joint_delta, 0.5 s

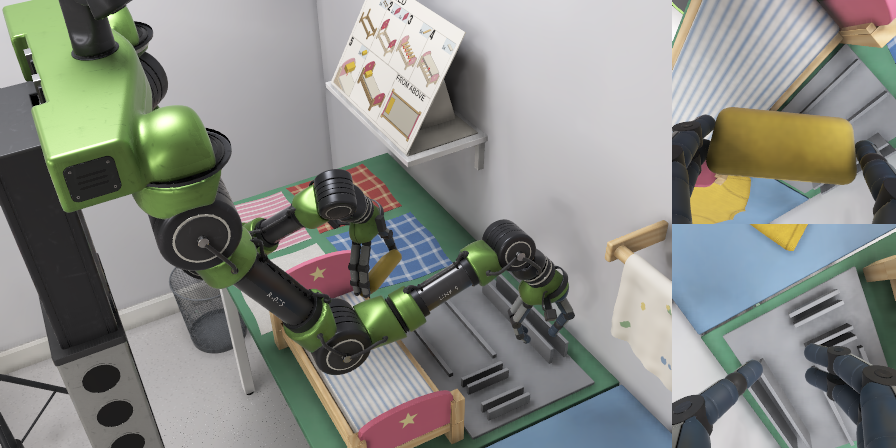R joints 4 24 86 -12 -72 -162, 670 -284 185, 0 0 -100, -93 37 0, 36, tips 0 -28 146, 12 26 146, -12 26 147. L joints -40 8 119 -36 -103 -116, 455 -23 239, 9 -16 -98, 82 58 -2, 124, tips 0 72 145, 12 -68 148, -12 -71 147. Torso joints 678. Base. Camera -46 -1121 1292, 28 74 -61, 91 -41 -8

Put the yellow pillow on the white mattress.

R500500500500500500501t500499500i500500500m500500500 L436478457423499342485t500485504i500516504m500512504 B500500500
